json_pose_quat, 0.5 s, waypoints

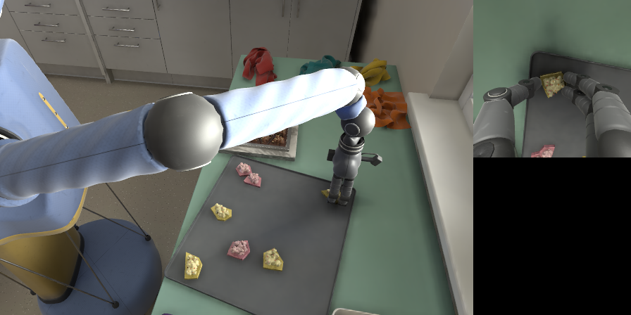R 956 -177 37, 0 -1 -100, -34 -94 0, 39, tips 0 -32 177, 15 30 178, -15 30 179. Base. Camera 634 -766 835, 3 69 -73, 100 -8 -3
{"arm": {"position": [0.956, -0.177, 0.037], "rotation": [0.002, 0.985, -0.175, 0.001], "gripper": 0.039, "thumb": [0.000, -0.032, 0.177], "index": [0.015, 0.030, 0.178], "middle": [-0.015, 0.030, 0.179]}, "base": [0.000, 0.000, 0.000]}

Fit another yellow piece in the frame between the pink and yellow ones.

{"arm": {"rotation": [-0.004, 0.985, -0.171, 0.001], "gripper": 0.018, "thumb": [0.000, -0.021, 0.174], "index": [0.015, 0.022, 0.176], "middle": [-0.015, 0.022, 0.177]}, "base": [0.000, 0.000, 0.001]}
